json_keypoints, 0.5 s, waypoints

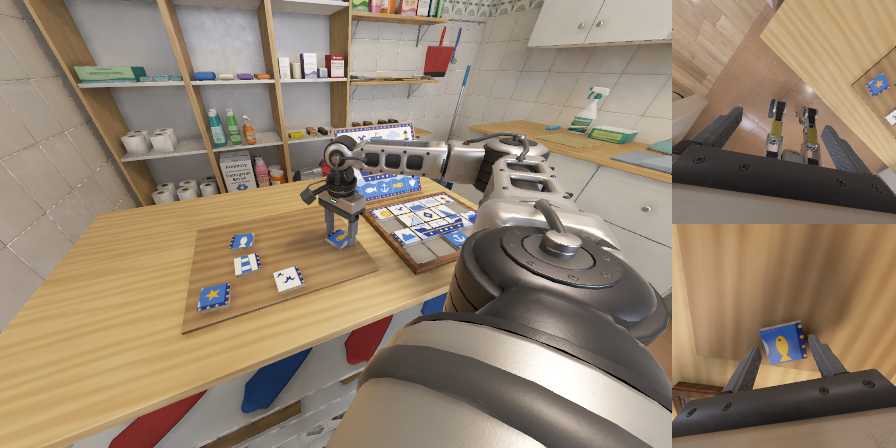R 370 -436 31, 0 0 -100, 99 -11 0, 66. L 377 145 246, 0 0 -100, 0 -100 0, 110. Base. Head -52 36. Camera 94 -69 389, 50 -64 -58, -78 -62 0
{"right": {"points": [369.5, -436.1, 150.6, 326.9, -431.2, 30.5, 412.3, -440.7, 30.6]}, "left": {"points": [376.5, 144.8, 366.1, 376.7, 79.8, 246.1, 376.6, 209.8, 246.0]}, "base": [0.0, 0.0, 0.000], "head": [-0.902, 0.621]}

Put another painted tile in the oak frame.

{"right": {"points": [369.5, -436.1, 146.6, 337.3, -432.4, 26.6, 401.9, -439.5, 26.6]}, "left": {"points": [375.5, 144.5, 366.4, 375.9, 79.6, 246.4, 375.7, 209.6, 246.5]}, "base": [-0.4, 0.0, 0.000], "head": [-0.896, 0.622]}
